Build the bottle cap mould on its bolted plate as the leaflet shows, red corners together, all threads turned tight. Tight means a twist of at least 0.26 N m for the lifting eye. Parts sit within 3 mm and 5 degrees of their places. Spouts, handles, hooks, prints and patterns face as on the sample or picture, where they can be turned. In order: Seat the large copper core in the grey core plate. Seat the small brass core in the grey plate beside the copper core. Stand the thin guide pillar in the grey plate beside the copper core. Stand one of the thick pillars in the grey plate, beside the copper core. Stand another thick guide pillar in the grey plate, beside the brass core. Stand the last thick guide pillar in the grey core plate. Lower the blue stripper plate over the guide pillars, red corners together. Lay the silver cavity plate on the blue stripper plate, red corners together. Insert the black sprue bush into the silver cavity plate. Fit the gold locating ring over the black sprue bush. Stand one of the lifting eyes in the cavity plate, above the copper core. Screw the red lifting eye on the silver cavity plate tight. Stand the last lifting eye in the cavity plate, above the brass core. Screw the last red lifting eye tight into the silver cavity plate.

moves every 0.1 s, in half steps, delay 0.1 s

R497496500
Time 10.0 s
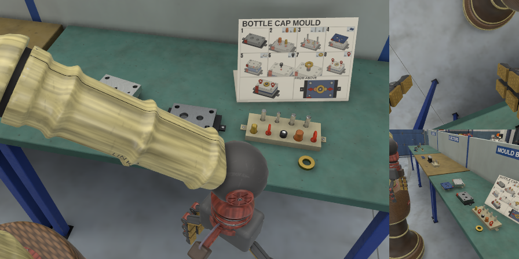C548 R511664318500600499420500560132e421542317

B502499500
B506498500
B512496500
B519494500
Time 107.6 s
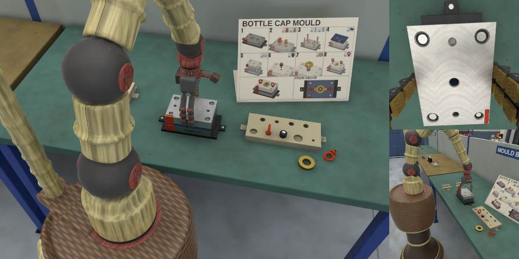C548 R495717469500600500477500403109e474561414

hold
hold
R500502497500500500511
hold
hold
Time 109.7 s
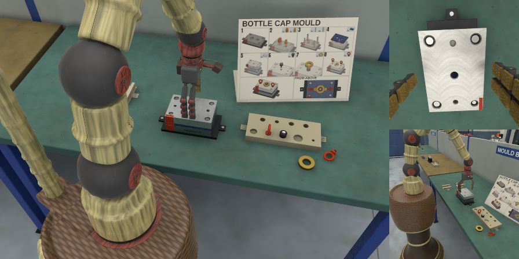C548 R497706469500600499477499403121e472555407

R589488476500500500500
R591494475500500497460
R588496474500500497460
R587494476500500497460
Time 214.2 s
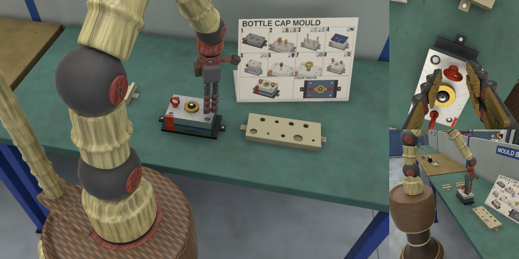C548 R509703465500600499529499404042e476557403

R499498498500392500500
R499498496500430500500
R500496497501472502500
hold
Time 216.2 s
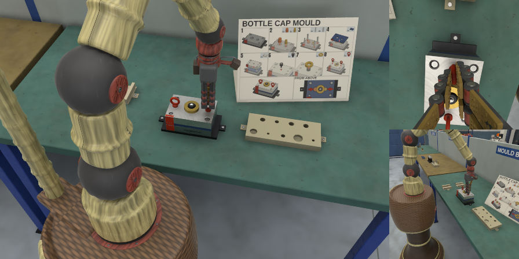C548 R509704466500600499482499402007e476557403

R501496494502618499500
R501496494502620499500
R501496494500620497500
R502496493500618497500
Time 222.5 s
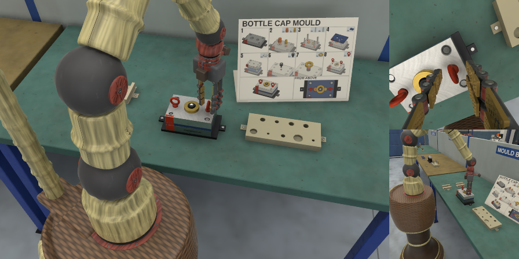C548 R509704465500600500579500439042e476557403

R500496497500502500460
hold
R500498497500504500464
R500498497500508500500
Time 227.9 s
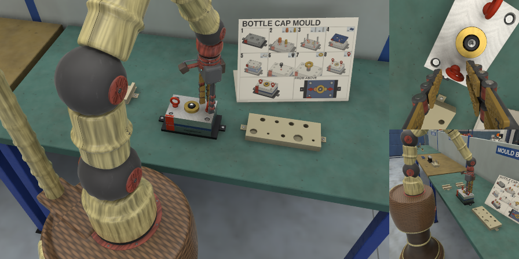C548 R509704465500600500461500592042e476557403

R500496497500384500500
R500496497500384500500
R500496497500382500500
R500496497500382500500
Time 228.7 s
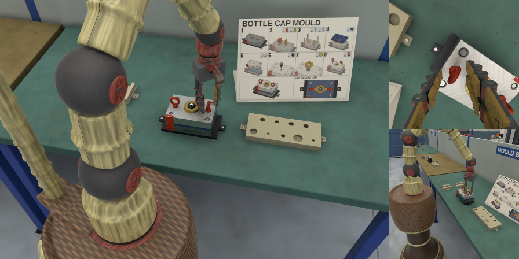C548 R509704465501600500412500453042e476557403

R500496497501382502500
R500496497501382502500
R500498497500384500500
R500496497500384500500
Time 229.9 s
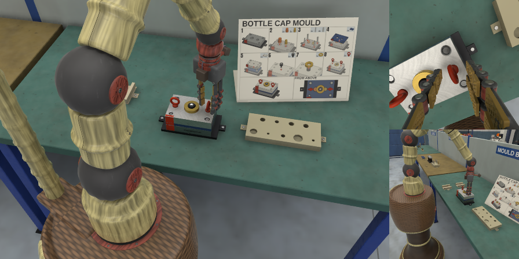C548 R509704465500600500579500439042e476557403

R500496497500502500460
R500496497500502500460
R500496497500502500500
R500496497500508500500
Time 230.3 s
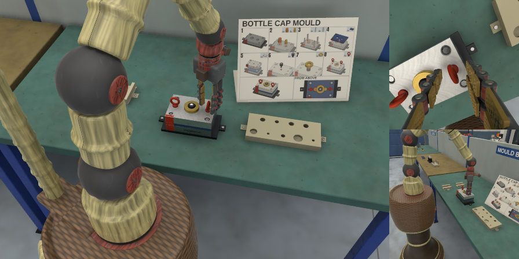C548 R509704465500600499578500438041e476557403

R500496497502520499465
R500498497502556499500
R499498496500592500500
R501498494500612500500
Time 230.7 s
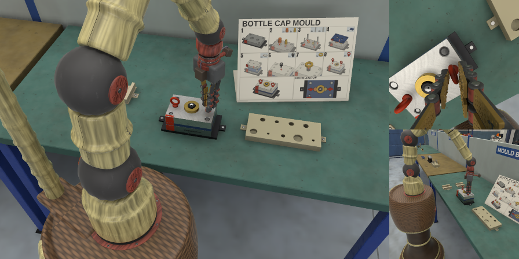C548 R509704465501600500571500430016e476557403

R501498494500618500500
R501498494500618500500
R501498494500618500500
R501498494500618500500
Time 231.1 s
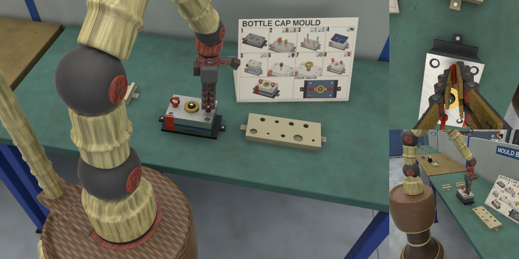C548 R509704466501600500491500400007e476557403

R501498494500618500500
R501498494502618499500
R501498494500618497500
R502498493500618497500
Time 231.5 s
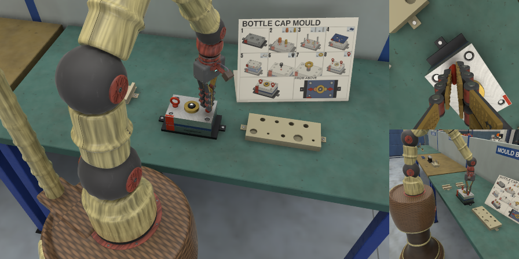C548 R509704466500600499420499440006e476557403

R502498493500618497500
R502498493499618498500
R502498493499618498500
R502498493498618497500
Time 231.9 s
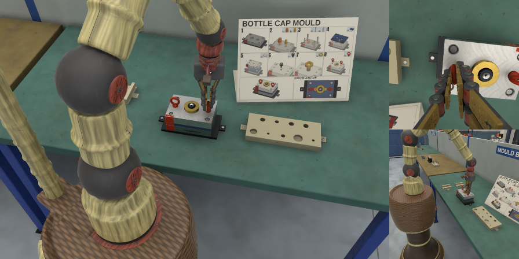C548 R509704466499600500402499518006e476557403

R501498494498618497500
R501498494498618497500
R502498493497616500500
R502498493497616500500
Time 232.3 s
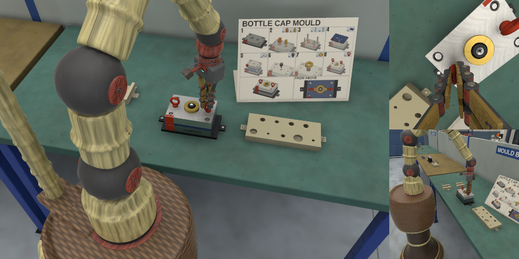C548 R509704466500600501448499585006e476557402

R501498494497612500500
R501498494497584500500
R501498494497552500500
R501498494496534501500
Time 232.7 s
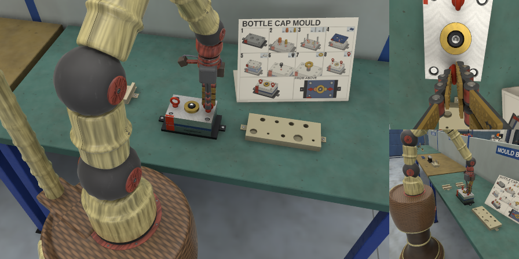C548 R509704466501600501518499598006e476557402

R502498493496528501500
R502498493497524500500
hold
hold
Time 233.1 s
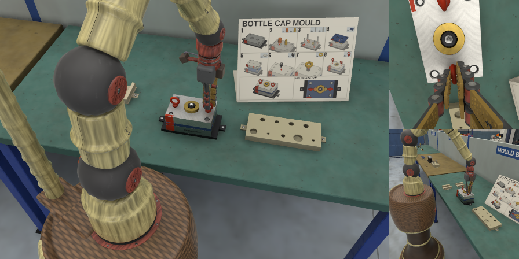C548 R509704466500600501533499594008e476557402

hold
R501498494496508501521
hold
hold
hold
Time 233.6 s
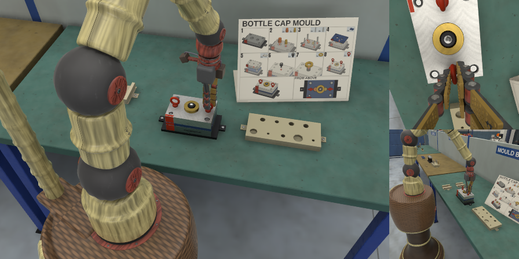C548 R509704466500600501534499594008e476557402

R501498494
hold
hold
hold
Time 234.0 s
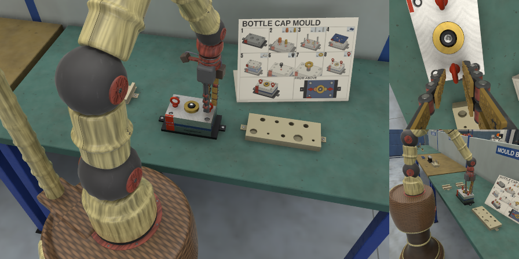C548 R509704465500600500537500593030e476557403

R500488497
R500472497
R500452497
R500438497
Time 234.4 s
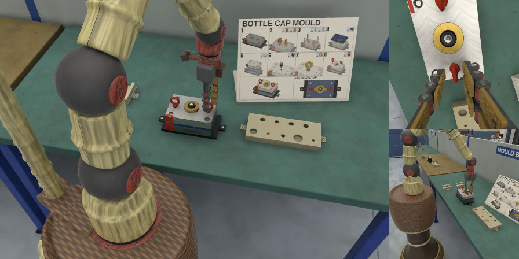C548 R509702465500600500537500593030e475556402

R500430497
R500428497
R500436497
R500450497
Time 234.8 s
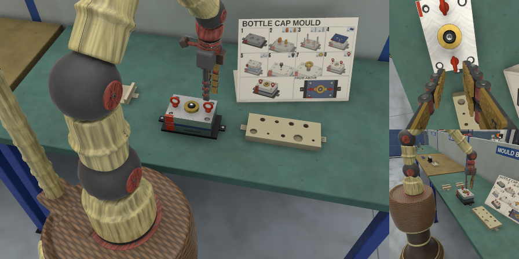C548 R509689465500600500537500593030e472551395

R500468497
hold
hold
hold
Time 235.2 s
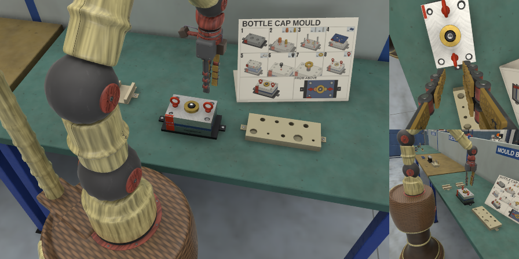C548 R509682465500600500537500593030e470549392

hold
hold
hold
hold
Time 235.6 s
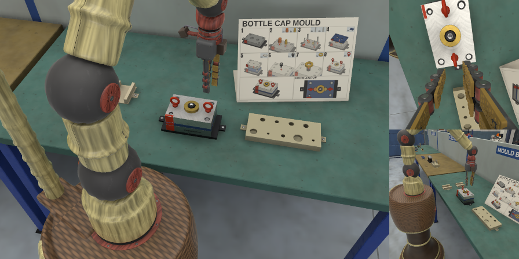C548 R509682465500600499537500593030e470549392

R500496497
hold
hold
hold
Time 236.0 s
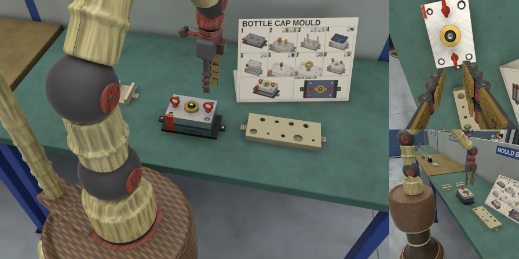C548 R509682465500600499537500593030e470549392

done
